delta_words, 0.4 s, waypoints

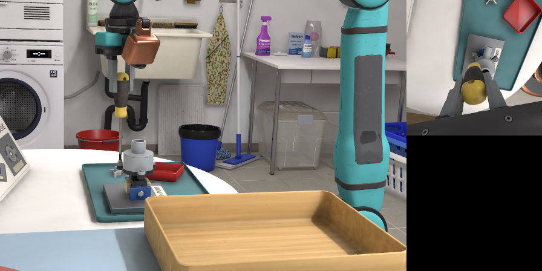R -174 239 1511, 0 100 0, 78 0 63, 31. Camera 1217, 1 22 98, 100 -5 0

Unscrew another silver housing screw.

R right 1 up 3 ccw 41 close 8
